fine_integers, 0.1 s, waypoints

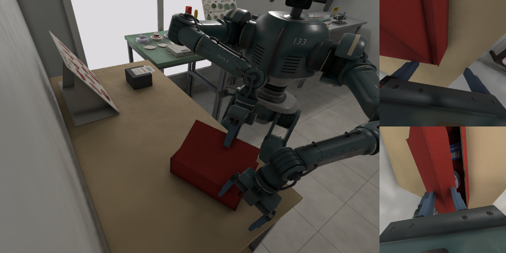R 471 18 152, 43 2 -90, -90 -2 -43, 39. L 614 132 61, 25 -26 -93, 21 95 -21, 109. Base. Camera 958 152 620, -65 -39 -66, -57 82 8
47065,1793,15176,-20014,19467,-4313,3864,61352,13222,6123,2661,28299,-3429,10921,0,0,0

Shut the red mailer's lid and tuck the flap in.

46783,1836,12493,-19063,18625,-5630,3821,61172,13126,5907,2772,28321,-3353,10955,-12,-19,-4
